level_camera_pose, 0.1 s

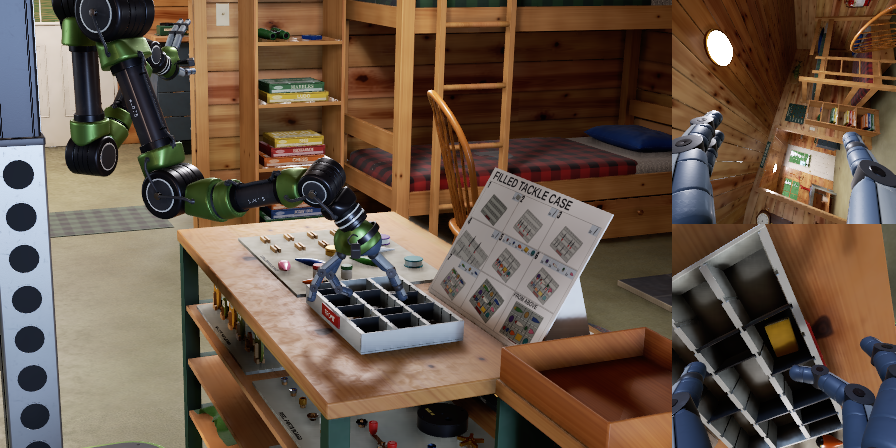R 46 651 1869, -2 100 -1, -100 -2 -2, 122, tips 0 -91 136, 12 85 139, -12 12 134. L -421 285 2961, 35 -29 89, 10 96 27, 126, tips 0 75 145, 12 -74 147, -12 -74 147. Base. Camera 718, 0 26 97, 100 -1 0
R511663717498600499400498498122t500500500i500500500m500500500 L395571990535471589510596527126t500500500i500500500m500500500 B500500500

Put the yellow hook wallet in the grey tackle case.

R513663718499600499400499496126t500494497i500504499m500513505
